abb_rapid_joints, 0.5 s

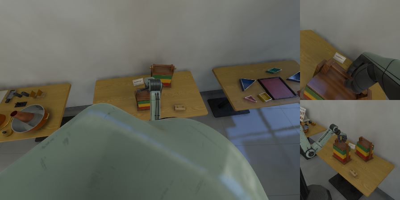R joints -44 5 122 6 -89 -7, 406 373 1028, 0 3 -100, 60 80 2, 10, tips 20 40 149, 27 70 151, 6 69 150, -16 68 145. Torso joints 768. Head 43 63. Camera 77 44 1728, 34 31 -89, 68 -73 0
MoveAbsJ [-43.8,5.1,121.7,6.4,-88.8,-6.7], vmax, fine, tool0;
g_MoveTo 10.4;
Set_thumb [20.2,40.1,148.6];
Set_index [27.4,69.8,150.5];
Set_middle [5.5,69.5,149.6];
Set_ring [-15.8,68.4,145.4];
Set_torso [767.8];
Set_head [42.9,62.5];

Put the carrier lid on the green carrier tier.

MoveAbsJ [-43.8,4.3,121.0,6.4,-87.2,-6.9], vmax, fine, tool0;
g_MoveTo 4.0;
Set_thumb [21.2,40.0,148.6];
Set_index [27.4,70.7,150.5];
Set_middle [5.5,69.4,150.5];
Set_ring [-15.7,69.2,145.3];
